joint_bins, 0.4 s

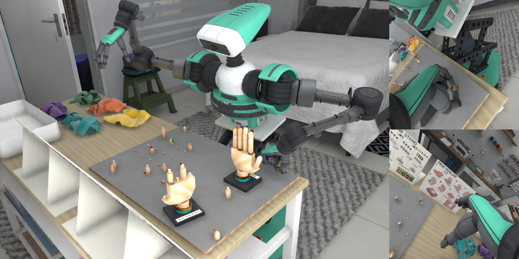R joints 118 63 -49 104 -96 112 -144, 462 -302 1192, 0 -1 -100, 100 0 0, 96, tips 15 -12 123, 21 106 124, 4 106 125, -13 107 122, -28 104 102. L joints 111 119 -106 137 118 -88 -94, 232 319 833, 1 0 -100, 36 93 0, 9, tips 18 -29 107, 18 -61 109, 6 -44 68, -10 -40 61, -21 -40 54. Torso joints 163. Base. Camera 1127 875 1512, -60 -67 -44, -72 69 -6

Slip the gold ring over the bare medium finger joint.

130 126 128 126 128 130 128 255 128 128 128 128 128 128 128 128 128 128 128 128 128 128 128 147 147 173 136 163 115 193 0 128 128 128 128 128 128 128 128 126 128 128 128 128 127 127 126 128 128 128
